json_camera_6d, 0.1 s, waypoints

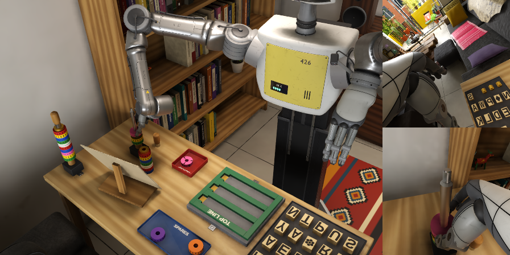R -240 7 1675, -42 78 45, -24 -58 78, 29, tips 13 18 134, 16 77 135, 7 48 68, -11 47 60. L 359 36 948, 7 77 63, 55 -56 62, 104, tips 9 10 133, 25 -112 135, 6 -113 135, -11 -113 131. Base. Camera 1990, -7 -77 -63
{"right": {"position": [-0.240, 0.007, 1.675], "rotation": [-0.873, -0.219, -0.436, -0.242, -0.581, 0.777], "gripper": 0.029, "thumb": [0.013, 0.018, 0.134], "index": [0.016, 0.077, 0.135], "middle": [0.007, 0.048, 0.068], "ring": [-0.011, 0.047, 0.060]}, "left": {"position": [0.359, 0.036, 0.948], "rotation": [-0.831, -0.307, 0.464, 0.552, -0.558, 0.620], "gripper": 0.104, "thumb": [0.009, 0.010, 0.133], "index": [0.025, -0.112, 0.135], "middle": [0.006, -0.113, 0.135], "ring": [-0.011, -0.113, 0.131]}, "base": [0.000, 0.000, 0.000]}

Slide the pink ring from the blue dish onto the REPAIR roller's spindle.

{"right": {"position": [-0.239, 0.017, 1.684], "rotation": [-0.877, -0.216, -0.429, -0.238, -0.581, 0.779], "gripper": 0.014, "thumb": [0.012, 0.036, 0.131], "index": [0.018, 0.060, 0.131], "middle": [0.007, 0.048, 0.068], "ring": [-0.011, 0.046, 0.061]}, "left": {"position": [0.359, 0.036, 0.948], "rotation": [-0.831, -0.310, 0.462, 0.552, -0.557, 0.620], "gripper": 0.104, "thumb": [0.009, 0.010, 0.133], "index": [0.025, -0.112, 0.135], "middle": [0.006, -0.113, 0.135], "ring": [-0.011, -0.113, 0.131]}, "base": [0.000, 0.000, 0.001]}
